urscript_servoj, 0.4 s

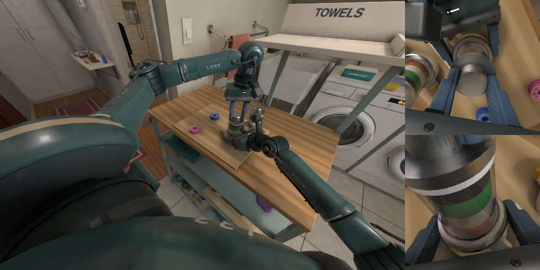R joints 56 -5 -70 68 -120 35 -12, 512 252 29, 29 83 -48, 95 -32 1, 77. L joints 91 46 -80 88 -90 101 -96, 512 252 137, 0 0 -100, -66 75 0, 35. Torso joints 354. Base. Camera 92 56 438, 55 49 -68, 67 -74 0
servoj([0.9813, -0.0838, -1.2243, 1.1844, -2.1002, 0.6041, -0.2007]) # right
rq_move(77) # right
servoj([1.5901, 0.7947, -1.3911, 1.5415, -1.5682, 1.7640, -1.6704]) # left
rq_move(174) # left
set_torso([0.354])
set_base([0.000, 0.000, 0.0000])

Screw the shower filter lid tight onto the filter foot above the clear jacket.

servoj([0.9825, -0.0819, -1.2230, 1.1877, -2.0970, 0.6056, -0.2002]) # right
rq_move(99) # right
servoj([1.5798, 0.7952, -1.3775, 1.5471, -1.5752, 1.7678, -2.5233]) # left
rq_move(255) # left
